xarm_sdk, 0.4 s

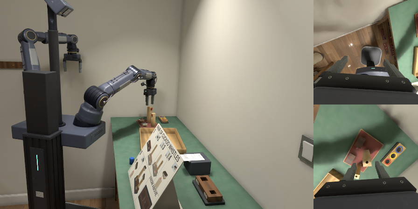R 658 -377 175, 0 0 -100, 92 -40 0, 56. L 417 156 427, 0 0 -100, 0 -100 0, 110. Base. Camera -1293 -865 671, 95 21 -24, 23 -97 4
right.set_servo_cartesian([658.3, -377.0, 175.1, -179.8, 0.0, 66.3])
right.set_gripper_position(435)
left.set_servo_cartesian([417.3, 156.0, 427.0, -180.0, 0.1, 0.0])
left.set_gripper_position(850)
base.move(0.0, 0.0, 0.0)

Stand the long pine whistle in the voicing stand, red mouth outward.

right.set_servo_cartesian([660.4, -378.8, 151.8, -179.8, 0.0, 66.2])
left.set_servo_cartesian([417.5, 155.9, 427.0, -180.0, 0.0, 0.0])
base.move(0.2, 0.1, 0.0)
